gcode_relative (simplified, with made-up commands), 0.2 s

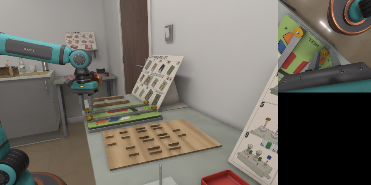R 398 -195 54, 0 -1 -100, -61 80 -1, 32. Camera 112 -980 310, 58 78 -24, 79 -61 -4

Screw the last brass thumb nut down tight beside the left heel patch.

G91 G1 X0.0 Y0.0 Z0.0 A0.2 B-0.1 C22.2 S32.2
